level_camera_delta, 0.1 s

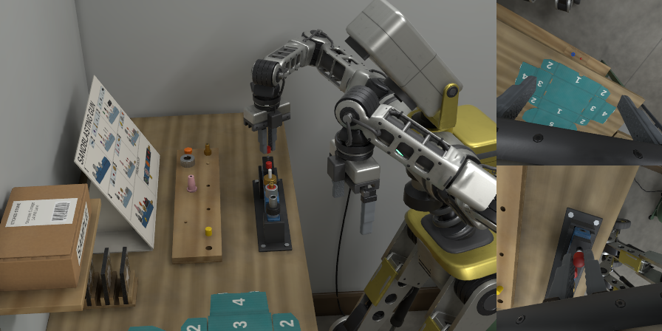R 17 1109 1788, 0 100 0, 84 0 54, 14. L 162 889 1214, 0 100 0, 32 0 -95, 110. Camera 1244, -2 55 84, 100 3 0

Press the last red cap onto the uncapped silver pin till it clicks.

R501508499500500500492 L500500500
